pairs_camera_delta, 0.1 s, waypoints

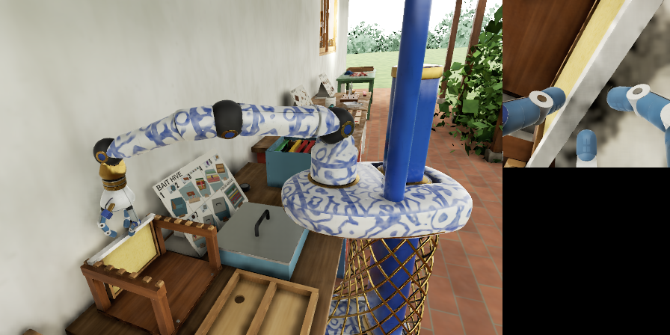R -384 186 848, -4 90 42, -92 -20 34, 39, tips 0 -28 146, 24 14 146, -24 14 147. Base. Camera 649, -8 -92 -38

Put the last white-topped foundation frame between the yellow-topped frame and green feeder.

position x=-1 y=+16 z=+9 rotation rx=-0.1 ry=-0.1 rz=-0.1 grip=+1 index index_x=+0 index_y=+0 index_z=+0 middle middle_x=+0 middle_y=+0 middle_z=+0 | base forward=+0 left=+0 turn_left=+0.0
